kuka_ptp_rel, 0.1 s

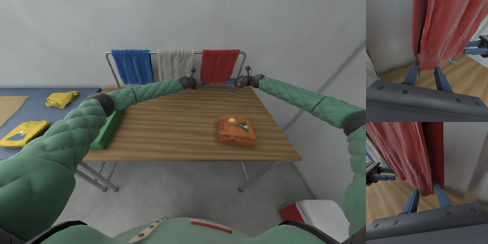R joints 71 53 -80 76 -41 25 -65, 1027 -358 137, 66 67 -34, 71 -70 0, 40. L joints 74 19 -86 75 -142 18 39, 1029 -156 125, 67 -66 -34, -71 -71 0, 39. Torso joints 649. Base. Head 0 46. Camera 147 -4 608, 69 0 -73, 0 -100 0

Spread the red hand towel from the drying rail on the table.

R: PTP_REL {A1 0.18, A2 -0.08, A3 -0.24, A4 -0.08, A5 -0.19, A6 -0.02, A7 0.14}
L: PTP_REL {A1 0.00, A2 -0.03, A3 -0.04, A4 -0.09, A5 0.05, A6 -0.05, A7 -0.05}
